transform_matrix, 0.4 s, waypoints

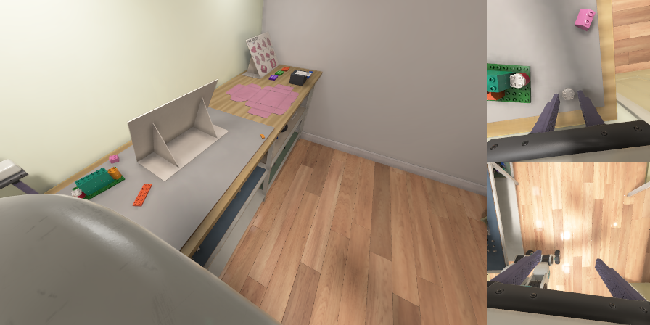R 330 -362 306, 0 0 -100, -17 -99 0, 128. L 43 800 45, 0 1 -100, -100 1 0, 43. Base. Head 30 46. Camera 140 40 564, 60 35 -72, 50 -87 0
right matrix: 0.986 -0.165 -0.002 0.330 -0.165 -0.986 0.000 -0.362 -0.002 0.000 -1.000 0.306; gripper: 0.128
left matrix: -0.009 -1.000 0.000 0.043 -1.000 0.009 0.008 0.800 -0.008 0.000 -1.000 0.045; gripper: 0.043
base: 0.000 0.000 0.000
head: 0.522 0.801

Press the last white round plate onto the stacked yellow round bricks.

right matrix: 0.986 -0.165 -0.001 0.330 -0.165 -0.986 0.000 -0.361 -0.001 0.001 -1.000 0.307
left matrix: -0.009 -1.000 0.001 0.044 -1.000 0.009 0.009 0.799 -0.009 -0.001 -1.000 0.023
head: 0.520 0.801
